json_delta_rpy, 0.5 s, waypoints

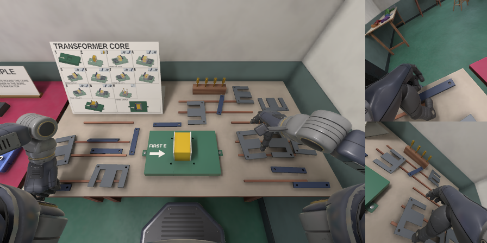R 382 -271 115, 1 0 -100, 100 0 1, 95, tips 15 -8 124, 21 102 125, 4 102 125, -13 102 122, -27 98 106. L 226 457 30, 0 21 -98, 100 4 1, 28, tips 16 -17 107, 16 -77 108, 6 -44 74, -10 -40 66, -21 -39 60. Base. Head 0 55. Camera 104 0 593, 57 0 -82, 0 -100 0

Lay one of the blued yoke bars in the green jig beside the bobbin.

{"right": {"position": {"x": 0.1, "y": -0.1, "z": -0.1}, "thumb": {"thumb_x": -0.1, "thumb_y": -0.9, "thumb_z": 0.7}, "index": {"index_x": 0.1, "index_y": 0.5, "index_z": -0.2}, "middle": {"middle_x": 0.0, "middle_y": -0.1, "middle_z": 0.0}, "ring": {"ring_x": 0.1, "ring_y": 0.9, "ring_z": 0.0}, "little": {"little_x": -1.2, "little_y": 4.0, "little_z": -2.0}}, "left": {"position": {"x": -0.1, "y": 3.4, "z": -35.3}, "rotation": {"roll": 0.5, "pitch": -0.6, "yaw": -0.9}, "thumb": {"thumb_x": -0.2, "thumb_y": 0.4, "thumb_z": 0.2}, "index": {"index_x": -0.3, "index_y": -0.1, "index_z": 0.0}, "middle": {"middle_x": 0.0, "middle_y": 0.0, "middle_z": -0.7}, "ring": {"ring_x": 0.6, "ring_y": 0.2, "ring_z": -0.4}, "little": {"little_x": 0.7, "little_y": -0.1, "little_z": 0.0}}, "base": {"forward": -0.1, "left": 0.0, "turn_left": 0.0}}
